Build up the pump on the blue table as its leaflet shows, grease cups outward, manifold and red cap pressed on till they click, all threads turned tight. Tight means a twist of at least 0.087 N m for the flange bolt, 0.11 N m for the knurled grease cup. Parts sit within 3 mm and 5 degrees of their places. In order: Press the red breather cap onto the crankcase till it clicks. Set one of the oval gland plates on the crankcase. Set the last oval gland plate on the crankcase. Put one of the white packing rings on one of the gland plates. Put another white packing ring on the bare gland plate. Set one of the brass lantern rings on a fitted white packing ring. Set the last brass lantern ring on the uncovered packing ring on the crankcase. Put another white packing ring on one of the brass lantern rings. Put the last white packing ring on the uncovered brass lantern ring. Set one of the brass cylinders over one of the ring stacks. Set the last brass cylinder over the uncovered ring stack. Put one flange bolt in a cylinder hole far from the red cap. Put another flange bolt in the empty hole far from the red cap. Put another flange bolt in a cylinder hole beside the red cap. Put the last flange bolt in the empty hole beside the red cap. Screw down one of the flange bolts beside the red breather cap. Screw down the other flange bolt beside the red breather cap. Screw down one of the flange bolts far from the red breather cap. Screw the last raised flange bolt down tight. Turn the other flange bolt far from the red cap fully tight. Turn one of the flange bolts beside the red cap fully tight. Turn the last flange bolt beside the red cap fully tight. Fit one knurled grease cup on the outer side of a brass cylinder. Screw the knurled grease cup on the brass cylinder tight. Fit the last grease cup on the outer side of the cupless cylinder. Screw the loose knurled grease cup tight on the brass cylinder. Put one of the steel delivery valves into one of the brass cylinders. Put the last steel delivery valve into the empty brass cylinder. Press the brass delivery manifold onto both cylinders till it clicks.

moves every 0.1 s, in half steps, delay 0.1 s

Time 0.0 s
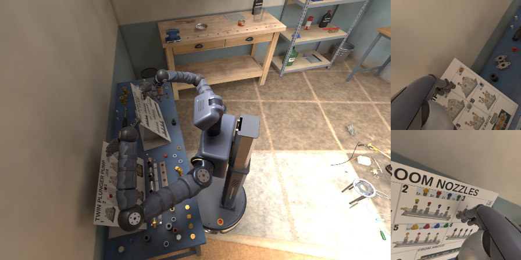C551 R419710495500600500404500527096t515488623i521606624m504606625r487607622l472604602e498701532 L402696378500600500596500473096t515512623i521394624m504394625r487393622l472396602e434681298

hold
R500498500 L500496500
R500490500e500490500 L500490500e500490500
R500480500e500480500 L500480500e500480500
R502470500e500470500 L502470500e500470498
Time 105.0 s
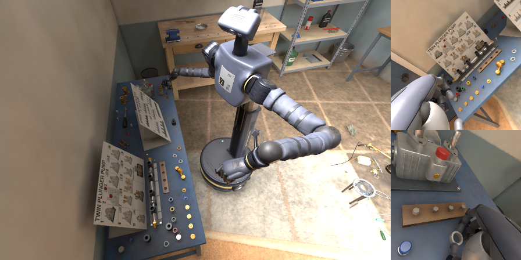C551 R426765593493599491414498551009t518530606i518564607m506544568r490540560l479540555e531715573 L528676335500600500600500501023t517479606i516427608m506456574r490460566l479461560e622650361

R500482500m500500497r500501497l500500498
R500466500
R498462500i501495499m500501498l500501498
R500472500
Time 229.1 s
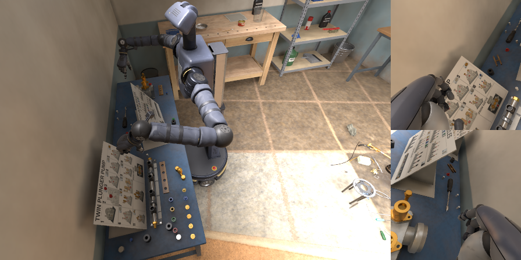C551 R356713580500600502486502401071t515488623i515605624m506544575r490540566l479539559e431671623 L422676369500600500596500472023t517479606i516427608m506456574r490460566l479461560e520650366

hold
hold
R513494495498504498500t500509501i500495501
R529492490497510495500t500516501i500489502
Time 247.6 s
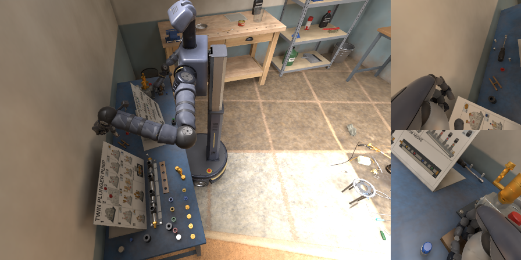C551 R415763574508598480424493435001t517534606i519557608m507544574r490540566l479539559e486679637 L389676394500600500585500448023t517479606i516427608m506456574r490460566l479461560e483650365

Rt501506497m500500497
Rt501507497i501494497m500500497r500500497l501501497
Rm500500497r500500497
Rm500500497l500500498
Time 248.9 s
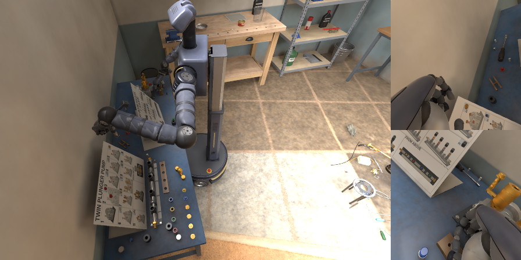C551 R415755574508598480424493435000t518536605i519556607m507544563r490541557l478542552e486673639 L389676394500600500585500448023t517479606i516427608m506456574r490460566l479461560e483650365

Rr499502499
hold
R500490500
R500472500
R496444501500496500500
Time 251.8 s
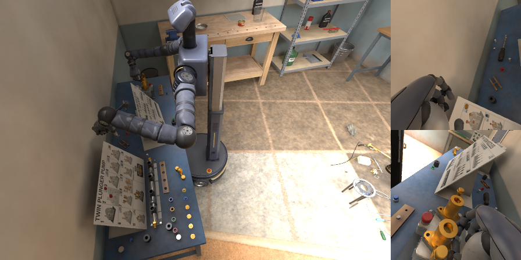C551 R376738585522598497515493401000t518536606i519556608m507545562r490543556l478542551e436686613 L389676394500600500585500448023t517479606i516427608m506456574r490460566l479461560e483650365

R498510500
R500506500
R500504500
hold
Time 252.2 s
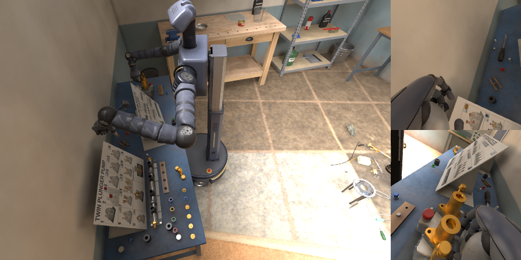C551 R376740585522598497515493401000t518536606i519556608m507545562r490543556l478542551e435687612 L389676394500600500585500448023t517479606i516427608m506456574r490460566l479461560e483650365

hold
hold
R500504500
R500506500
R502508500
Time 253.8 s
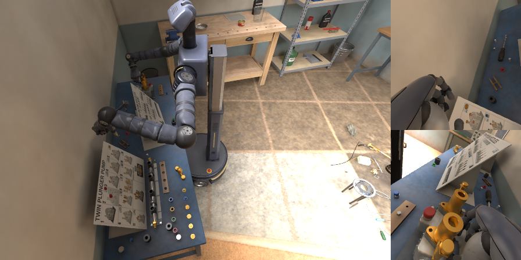C551 R376742585522598497515493401006t517531606i518560607m507544563r490543556l478542551e435687612 L389676394500600500585500448023t517479606i516427608m506456574r490460566l479461560e483650365

Ri499503500m500499509r500499505l500499503
R500494500r500499503l501499505
R500482500m500500505r500501505l501499504
R500480500
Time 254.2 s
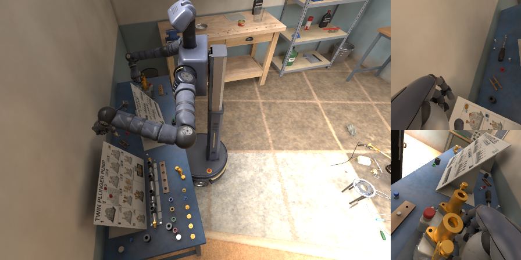C551 R376740585522598497515493401008t517530606i518564607m507543572r490541561l479540557e436687612 L389676394500600500585500448023t517479606i516427608m506456574r490460566l479461560e483650365

Rr500501503l500499502
Rr500500502l500500501
Rl500500501
hold
R498490500500504500500r500499501
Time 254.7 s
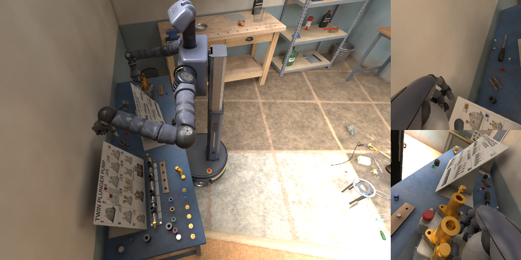C551 R376739585522598497515493401008t517530606i518564607m507543574r490541565l479539559e436687613 L389676394500600500585500448023t517479606i516427608m506456574r490460566l479461560e483650365

R495478503500516500500
R489462508500534498500
R486450513499552496500
R483440516499562496500
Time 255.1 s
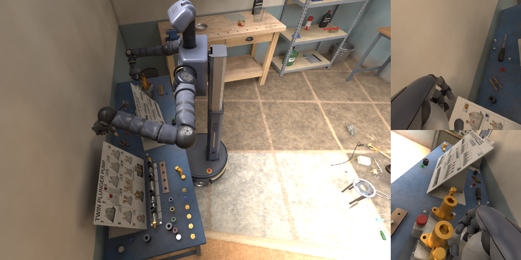C551 R374731586522597492492493401008t517530606i518564607m507543574r490540566l479539560e440686617 L389676394500600500585500448023t517479606i516427608m506456574r490460566l479461560e483650365

R481436518500568498500
R481438516498566498500e550480545
R484444513497560496500
R486452511497552496500
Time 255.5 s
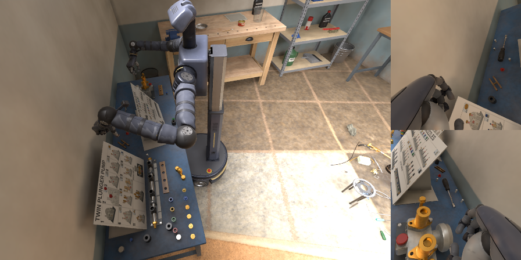C551 R370718589517597482447493415008t517530606i518564607m507543574r490540566l479539560e449682626 L389676394500600500585500448023t517479606i516427608m506456574r490460566l479461560e483650365

R489462508498542498500
R491472508498532500500
R495480505498522500500
R496488503500514498500
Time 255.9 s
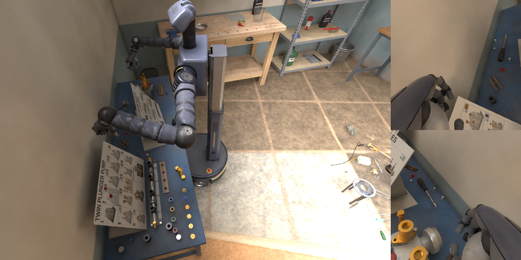C551 R368712590513596476428493431008t517530606i518564607m507543574r490540566l479539560e455679630 L389676394500600500585500448023t517479606i516427608m506456574r490460566l479461560e483650365

hold
hold
hold
hold
B499500500
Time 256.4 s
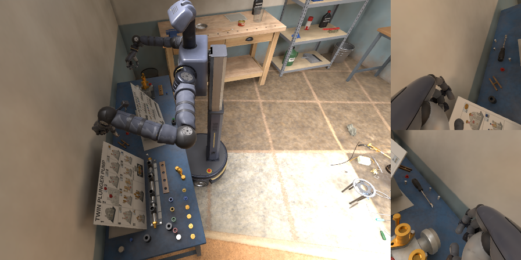C551 R368711591513596476426493433008t517530606i518564607m507543574r490540566l479539560e455679630 L389676394500600500585500448023t517479606i516427608m506456574r490460566l479461560e483650365

B492500498
B479500494
B464500489
B452501485
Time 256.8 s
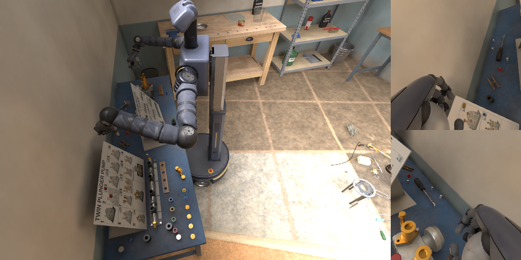C551 R376712592513596476425494434008t517530606i518564607m507543574r490540566l479539560e464679630 L394677395501600500585500447023t517479606i516427608m506456574r490460566l479461560e490650365

B444501482
B441501482
B442501484
B447501485
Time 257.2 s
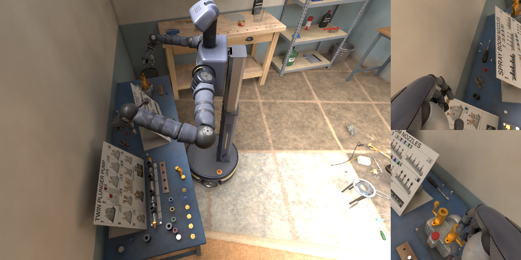C551 R406711596511596475422493438008t517530606i518564607m507543574r490540566l479539560e495679630 L415676399500600500582500442023t517479606i516427608m506456574r490460566l479461560e507650364

B457501488
B470500492
R494504501500500500500 B484500496
hold
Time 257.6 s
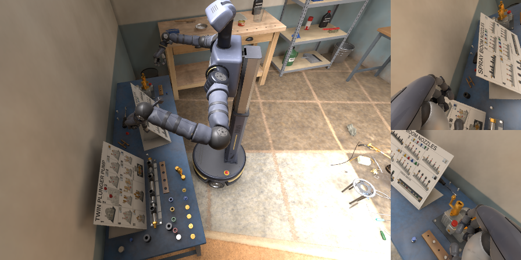C551 R423711598510596475420493440008t517530606i518564607m507543574r490540566l479539560e513679629 L427676400499600500580501440023t517479606i516427608m506456574r490460566l479461560e517650363

hold
hold
R502498500
hold
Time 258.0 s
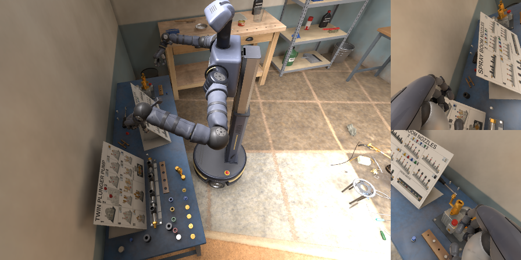C551 R422711598510596475420493440008t517530606i518564607m507543574r490540566l479539560e513679629 L425676400500600500580500440023t517479606i516427608m506456574r490460566l479461560e516650363

hold
hold
hold
hold
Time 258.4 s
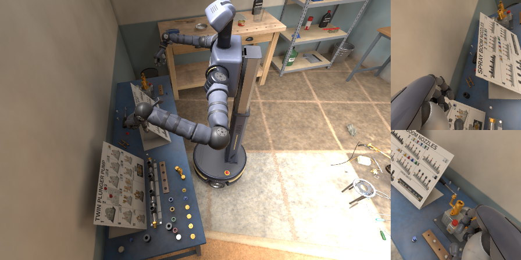C551 R422711598510596475420493440008t517530606i518564607m507543574r490540566l479539560e513679629 L425676400500600500580500440023t517479606i516427608m506456574r490460566l479461560e516650363

hold
R498516502500512500500
R493536507498528500500
R486562511498546498500
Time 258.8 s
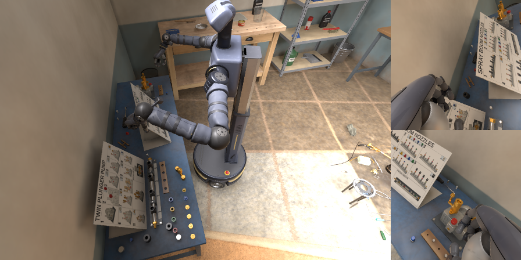C551 R422715599508596474415493448008t517530606i518564607m507543574r490540566l479539560e515680629 L426676400500600500580500440023t517479606i516427608m506456574r490460566l479461560e516650363

R483580516498562498500
R481592516498570498500
R481594516496572501500
R482588512496566501500
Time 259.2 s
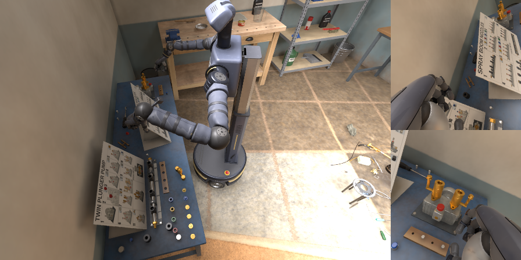C551 R417733602496596471400494494008t517530606i518564607m507543574r490540566l479539560e522685629 L426676400500600500580500440023t517479606i516427608m506456574r490460566l479461560e516650363

R486578509496558503500
R488566509498548502500
R489558508500540502500
R493544506500524500500
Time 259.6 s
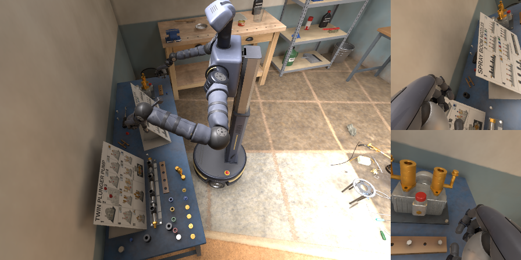C551 R414748604484595472405493529008t517530606i518564607m507543574r490540566l479539560e524694624 L426676400500600500580500440023t517479606i516427608m506456574r490460566l479461560e516650363

R498534500500510500500
R500518500
hold
R500500500
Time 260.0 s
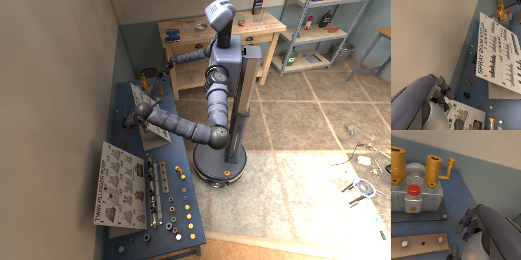C551 R414752604483595473406493534008t517530606i518564607m507543574r490540566l479539560e523696621 L426676400500600500580500440023t517479606i516427608m506456574r490460566l479461560e516650363

hold
R498502498500502500500
R491512486
R485524475
R484534473
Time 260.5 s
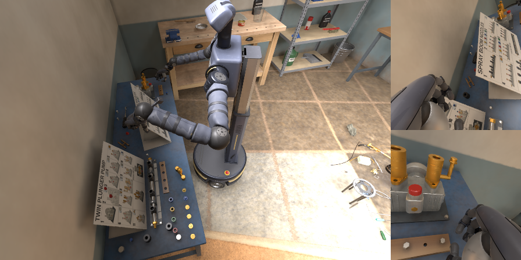C551 R412755602483595473406493535008t517530606i518564607m507543574r490540566l479539560e522699619 L426676400500600500580500440023t517479606i516427608m506456574r490460566l479461560e516650363

R487542478
R494538489
R498528498
R500514502
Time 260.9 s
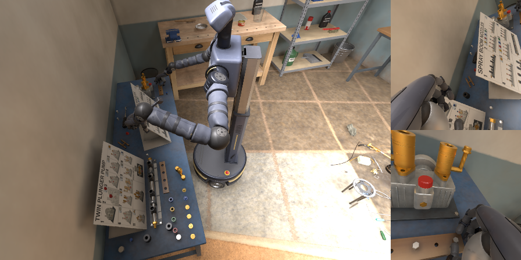C551 R410762599483595473406493534008t517530606i518564607m507543574r490540566l479539560e519703615 L426676400500600500580500440023t517479606i516427608m506456574r490460566l479461560e516650363

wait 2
Rt500499501
Rt500503501i500496501
Rt500504501
Rt500504500i501495500
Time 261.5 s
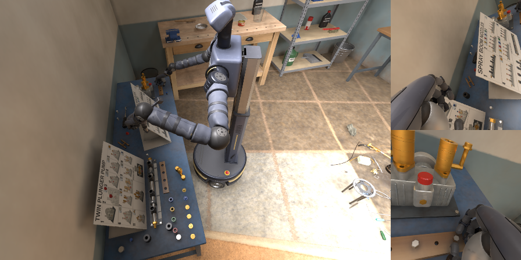C551 R410763599483595473406493534006t518532606i518562608m507543574r490540566l479539560e519703615 L426676400500600500580500440023t517479606i516427608m506456574r490460566l479461560e516650363

R500502500t500503500i501494500
Ri501494500
Ri500497500
Rt500500499i500498498
